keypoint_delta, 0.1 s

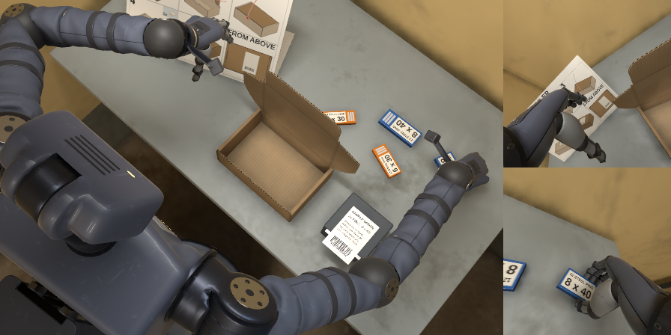R 505 1316 447, -4 99 9, 89 0 45, 41, tips 16 18 124, 21 74 125, 4 74 125, -13 73 122, -27 71 109. L -84 1079 632, 0 100 0, -58 0 -82, 96, tips 15 12 123, 21 -106 124, 4 -106 125, -13 -107 122, -28 -104 102. Base. Camera 1332, 0 94 33, 100 0 0

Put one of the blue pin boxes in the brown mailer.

R500491500512500506486500493t501525494i500487497m500493498r500496499l500499500 L500500500 B500500500
